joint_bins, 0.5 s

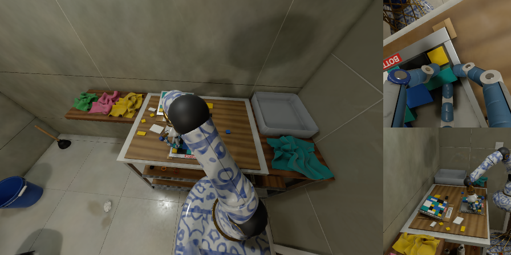R joints -53 40 -20 97 23 62 -13, 374 295 44, -28 -4 -96, 78 57 -25, 25, tips 0 -21 146, 16 9 146, -19 12 146. Torso joints 527. Base. Head 6 53. Camera 14 159 703, 60 6 -80, 11 -99 0

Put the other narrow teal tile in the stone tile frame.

128 128 128 128 128 128 128 48 128 122 130 131 130 129 121 134 131 128 128 128 128 128 128
